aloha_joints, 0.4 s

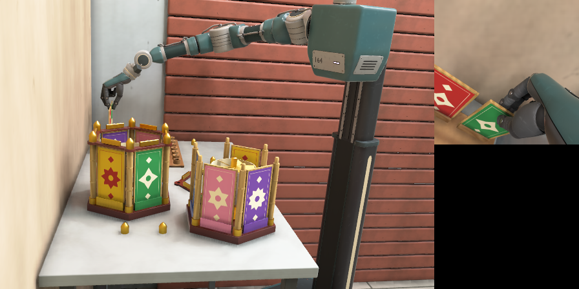R joints 58 70 -74 49 92 -30 -2, 568 -652 154, 7 -4 -100, 93 -37 8, 0, tips 15 39 124, 24 53 126, 6 54 125, -10 40 63, -21 39 57. Torso joints 776. Base. Camera 1097 987 514, -51 -81 -28, -86 51 7
[1.013, 1.221, -1.300, 0.852, 1.608, -0.526, -0.028, 0.00, 0.015, 0.039, 0.124, 0.024, 0.053, 0.126, 0.006, 0.054, 0.125, -0.010, 0.040, 0.063, -0.021, 0.039, 0.057, 0.776, 0.000, 0.000, 0.000]

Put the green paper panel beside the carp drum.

[1.067, 1.248, -1.278, 0.898, 1.575, -0.591, -0.028, 0.00, 0.016, 0.055, 0.118, 0.022, 0.044, 0.122, 0.005, 0.048, 0.122, -0.010, 0.040, 0.059, -0.020, 0.039, 0.054, 0.776, 0.000, 0.000, 0.000]
